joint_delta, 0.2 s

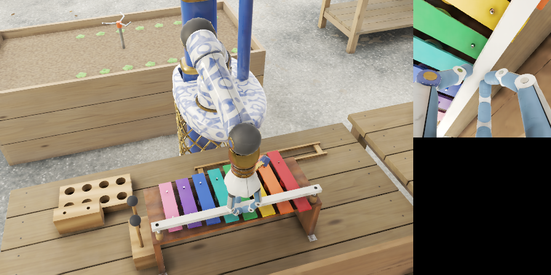R joints 31 43 35 80 -26 65 8, 594 -87 224, 0 0 -100, 100 -1 0, 14, tips 0 -23 146, 7 9 141, -6 9 141. Torso joints 540. Base. Camera 1171 -316 1040, -72 18 -67, 26 96 -3

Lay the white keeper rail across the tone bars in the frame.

R499504498502498495501486t500523489i494484492m505481492 B500500500
